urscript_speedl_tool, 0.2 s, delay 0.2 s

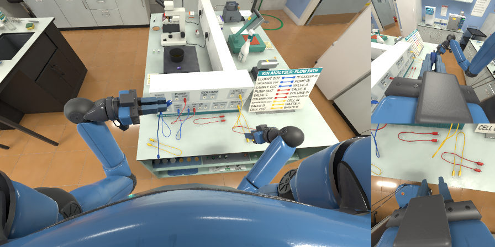R 330 642 307, -18 87 46, 93 0 37, 28. L -73 348 270, 97 14 21, 20 7 -98, 14. Base. Camera 1670, 0 87 50, 100 0 0

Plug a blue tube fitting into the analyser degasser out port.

speedl(in_tool([0.000, 0.000, 0.000, 0.00, 0.00, 0.00]), a=5) # right
rq_move(178) # right
speedl(in_tool([0.043, -0.040, 0.287, 0.02, -0.26, -0.08]), a=5) # left
rq_move(255) # left
set_base([0.000, 0.000, 0.00])
